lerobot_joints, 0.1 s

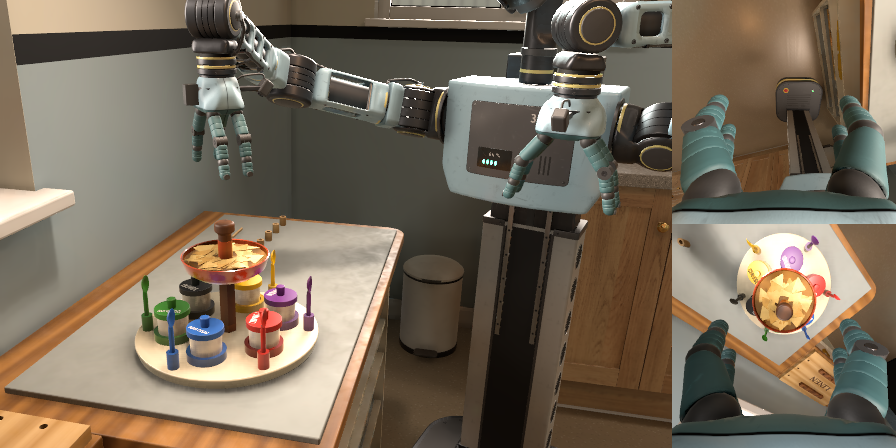R joints 107 47 -82 63 -88 113 136, 545 -358 336, 0 0 -100, 47 88 0, 112, tips 19 -66 131, 19 66 131, -19 66 131, -19 -66 131. L joints 144 37 -120 105 -49 87 -34, 411 140 335, 0 0 -100, 0 -100 0, 112, tips 19 66 131, 19 -66 131, -19 -66 131, -19 66 131. Torso joints 664. Base. Camera 1254 290 561, -81 -49 -33, -52 85 2
{"right_j1.pos": 107.1, "right_j2.pos": 46.8, "right_j3.pos": -82.2, "right_j4.pos": 63.2, "right_j5.pos": -88.2, "right_j6.pos": 113.3, "right_j7.pos": 135.7, "right_grip.pos": 100, "right_thumb_x.pos": 18.6, "right_thumb_y.pos": -66.1, "right_thumb_z.pos": 131.3, "right_index_x.pos": 18.6, "right_index_y.pos": 66.1, "right_index_z.pos": 130.7, "right_middle_x.pos": -18.6, "right_middle_y.pos": 66.4, "right_middle_z.pos": 131.3, "right_ring_x.pos": -18.6, "right_ring_y.pos": -66.3, "right_ring_z.pos": 131.2, "left_j1.pos": 143.5, "left_j2.pos": 36.9, "left_j3.pos": -119.5, "left_j4.pos": 105.2, "left_j5.pos": -49.2, "left_j6.pos": 87.4, "left_j7.pos": -33.9, "left_grip.pos": 100, "left_thumb_x.pos": 18.6, "left_thumb_y.pos": 66.1, "left_thumb_z.pos": 131.0, "left_index_x.pos": 18.6, "left_index_y.pos": -66.1, "left_index_z.pos": 131.0, "left_middle_x.pos": -18.6, "left_middle_y.pos": -66.1, "left_middle_z.pos": 131.0, "left_ring_x.pos": -18.6, "left_ring_y.pos": 66.1, "left_ring_z.pos": 131.0, "t1.pos": 663.9, "forward.pos": 0.0, "left.pos": 0.0, "turn_left.pos": 0.0}

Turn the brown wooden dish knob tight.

{"right_j1.pos": 107.6, "right_j2.pos": 46.4, "right_j3.pos": -82.6, "right_j4.pos": 62.7, "right_j5.pos": -88.0, "right_j6.pos": 113.3, "right_j7.pos": 135.4, "right_grip.pos": 100, "right_thumb_x.pos": 18.5, "right_thumb_y.pos": -66.0, "right_thumb_z.pos": 131.3, "right_index_x.pos": 18.6, "right_index_y.pos": 66.0, "right_index_z.pos": 130.8, "right_middle_x.pos": -18.6, "right_middle_y.pos": 66.3, "right_middle_z.pos": 131.4, "right_ring_x.pos": -18.6, "right_ring_y.pos": -66.2, "right_ring_z.pos": 131.3, "left_j1.pos": 143.5, "left_j2.pos": 36.9, "left_j3.pos": -119.5, "left_j4.pos": 105.2, "left_j5.pos": -49.2, "left_j6.pos": 87.4, "left_j7.pos": -33.9, "left_grip.pos": 100, "left_thumb_x.pos": 18.6, "left_thumb_y.pos": 66.1, "left_thumb_z.pos": 131.0, "left_index_x.pos": 18.6, "left_index_y.pos": -66.1, "left_index_z.pos": 131.0, "left_middle_x.pos": -18.6, "left_middle_y.pos": -66.1, "left_middle_z.pos": 131.0, "left_ring_x.pos": -18.6, "left_ring_y.pos": 66.1, "left_ring_z.pos": 131.0, "t1.pos": 663.7, "forward.pos": 0.0, "left.pos": -0.1, "turn_left.pos": 0.0}
